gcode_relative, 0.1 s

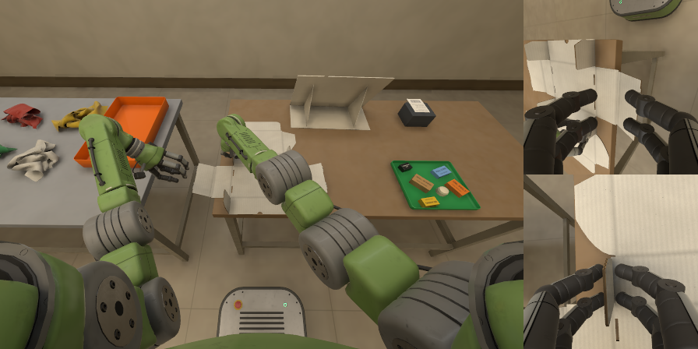R 700 127 55, 38 11 -92, -3 -99 -13, 10, tips 19 -13 146, 18 13 146, -18 13 146, -18 -12 146. L 518 293 152, 1 -57 -82, 0 82 -57, 30, tips 18 23 147, 18 -23 147, -18 -23 147, -18 23 146. Base. Head 0 55. Camera 107 2 739, 57 0 -82, 0 -100 0

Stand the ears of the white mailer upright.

T1 G91 G1 X0.0 Y0.0 Z0.0 A0.0 B0.0 C0.0 S13.2
T2 G91 G1 X0.0 Y0.0 Z0.0 A0.0 B0.0 C0.0 S30.5
